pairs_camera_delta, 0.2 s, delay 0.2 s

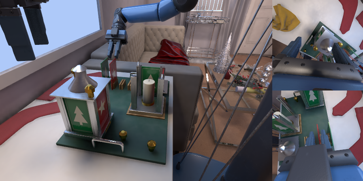R -107 -166 721, -14 95 -28, -98 -10 18, 22. L -209 -92 316, -3 85 53, -23 -52 82, 94. Base. Camera 1179, 0 -86 -51

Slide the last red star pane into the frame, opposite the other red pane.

R: position x=-5 y=+33 z=-3 | L: position x=+0 y=+0 z=+0 | base forward=+0 left=+0 turn_left=+0.0
